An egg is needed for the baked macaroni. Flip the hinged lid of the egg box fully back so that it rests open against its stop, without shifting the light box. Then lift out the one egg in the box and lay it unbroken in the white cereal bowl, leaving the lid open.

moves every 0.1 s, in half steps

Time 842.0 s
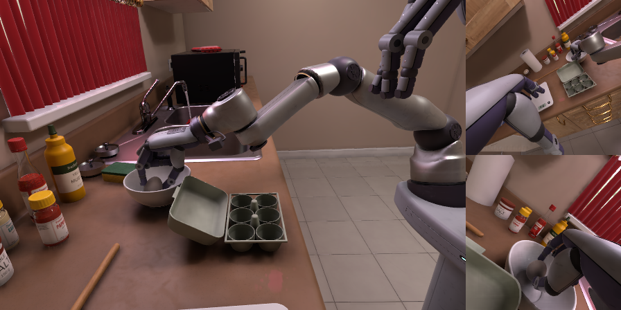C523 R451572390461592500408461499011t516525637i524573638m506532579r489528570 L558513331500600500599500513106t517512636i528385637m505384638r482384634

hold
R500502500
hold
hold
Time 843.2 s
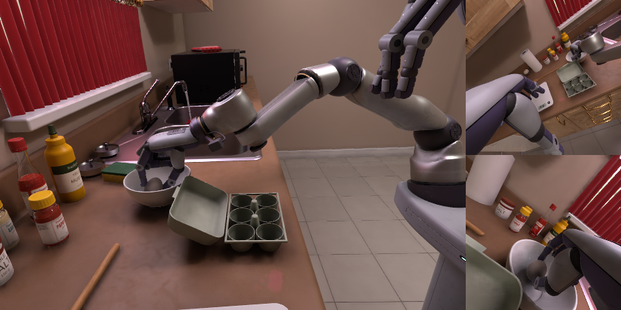C523 R452573390461592500408461499011t516525637i524573638m505532579r489528570 L558513331500600500599500513106t517512636i528385637m506384638r482384634

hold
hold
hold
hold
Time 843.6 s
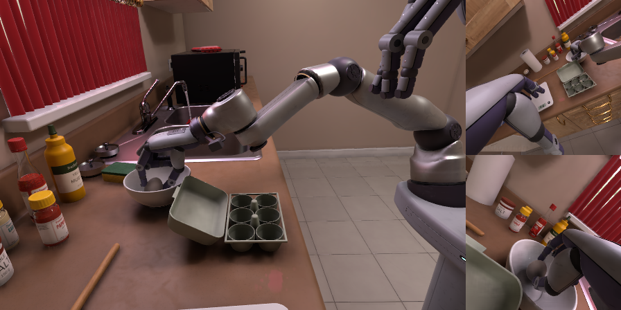C523 R452573390461592500408461499011t516525637i524573638m506532579r489528570 L558513331500600500599500513106t517512636i528385637m505384638r482384634

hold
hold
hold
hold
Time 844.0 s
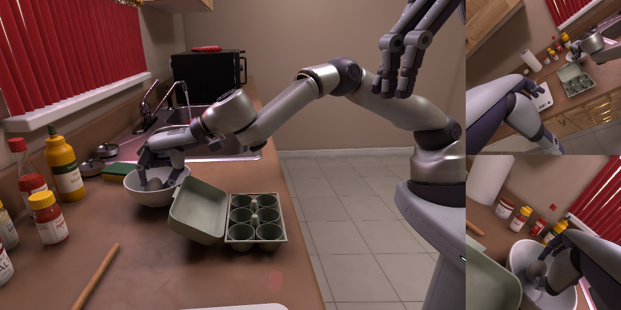C523 R452573390461592500408461499011t516525637i524573638m505532579r489528570 L558513331500600500599500513106t517512636i528385637m506384638r482384634

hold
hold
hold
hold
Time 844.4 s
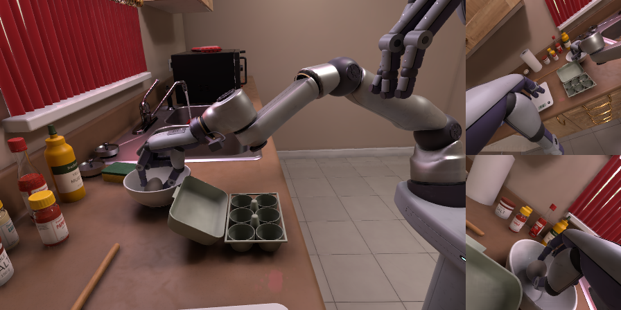C523 R452573390461592500408461499011t516525637i524573638m505532579r489528570 L558513331500600500599500513106t517512636i528385637m506384638r482384634

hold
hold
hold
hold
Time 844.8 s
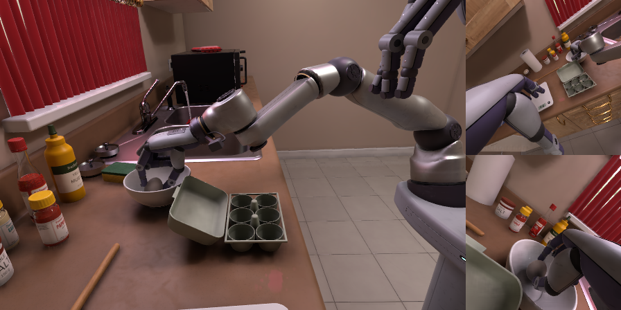C523 R452573390461592500408461499011t516525637i524573638m505532579r489528570 L558513331500600500599500513106t517512636i528385637m505384638r482384634

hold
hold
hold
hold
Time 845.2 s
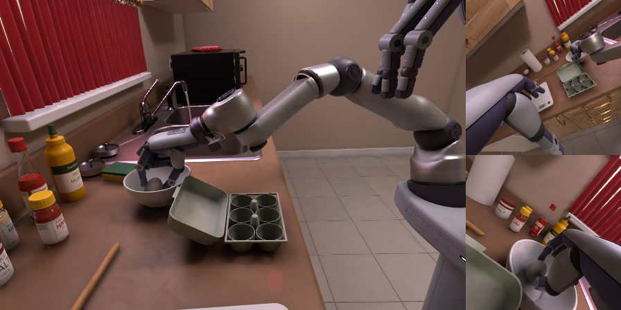C523 R452573390461592500408461499011t516525637i524573638m505532579r489528570 L558513331500600500599500513106t517512636i528385637m505384638r482384634

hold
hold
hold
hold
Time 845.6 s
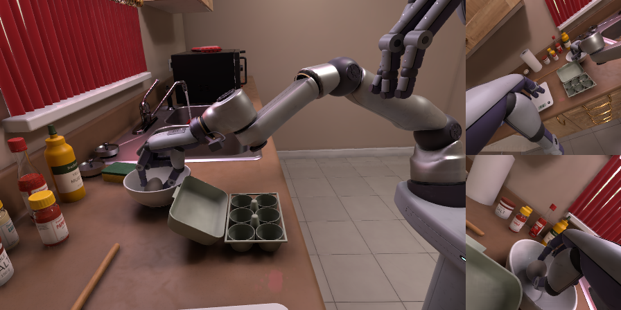C523 R452573390461592500408461499011t516525637i524573638m506532579r489528570 L558513331500600500599500513106t517512636i528385637m505384638r482384634

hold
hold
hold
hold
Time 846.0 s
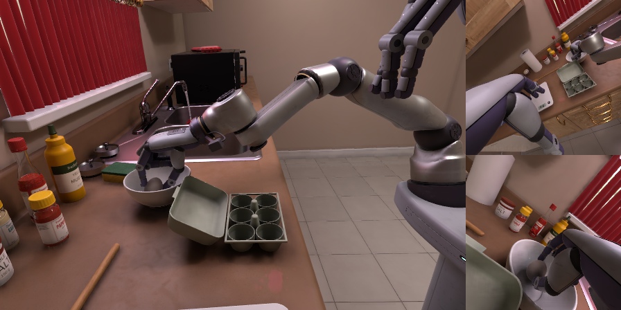C523 R452573390461592500408461499011t516525637i524573638m505532579r489528570 L558513331500600500599500513106t517512636i528385637m505384638r482384634

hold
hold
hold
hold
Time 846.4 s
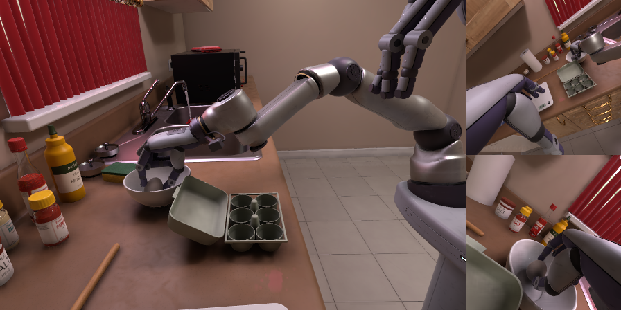C523 R452573390461592500408461499011t516525637i524573638m505532579r489528570 L558513331500600500599500513106t517512636i528385637m505384638r482384634

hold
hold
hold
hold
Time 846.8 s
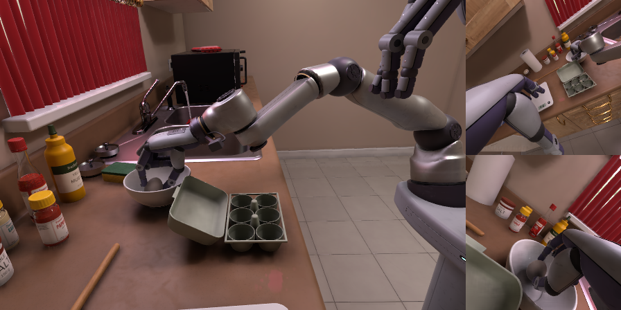C523 R452573390461592500408461499011t516525637i524573638m506532579r489528570 L558513331500600500599500513106t517512636i528385637m505384638r482384634

Rt502505499i500494498
Rt500499500i500499500
Ri500501500
Rt500499500i500502500
